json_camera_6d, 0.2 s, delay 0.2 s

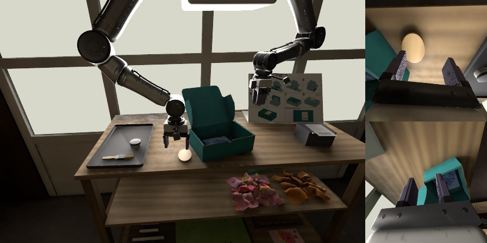R 353 -101 841, 2 90 43, -2 43 -90, 40. L -24 96 765, 2 90 43, -99 -4 13, 78. Base. Camera 480, -2 -90 -43
{"right": {"position": [0.353, -0.101, 0.841], "rotation": [0.999, -0.011, -0.032, -0.024, 0.432, -0.901], "gripper": 0.040}, "left": {"position": [-0.024, 0.096, 0.765], "rotation": [-0.139, 0.424, -0.895, -0.990, -0.043, 0.134], "gripper": 0.078}, "base": [0.000, 0.000, 0.000]}

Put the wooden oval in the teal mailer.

{"right": {"position": [0.354, -0.101, 0.841], "rotation": [0.999, -0.011, -0.032, -0.024, 0.432, -0.901], "gripper": 0.040}, "left": {"position": [-0.005, 0.121, 0.773], "rotation": [-0.126, 0.425, -0.896, -0.992, -0.037, 0.122], "gripper": 0.088}, "base": [0.000, 0.000, 0.000]}
